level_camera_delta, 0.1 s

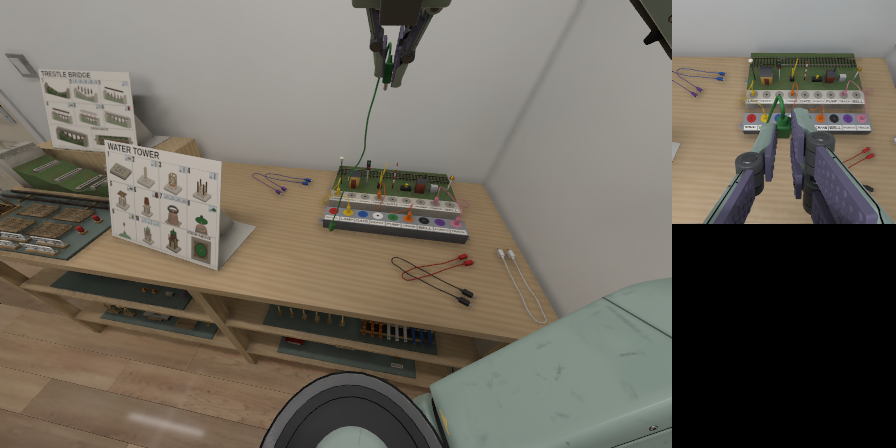R 69 44 354, 12 70 70, 99 0 -17, 11. Base. Camera 532, 0 68 73, 100 0 0

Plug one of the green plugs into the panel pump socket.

R464510505500500500489 B500500500
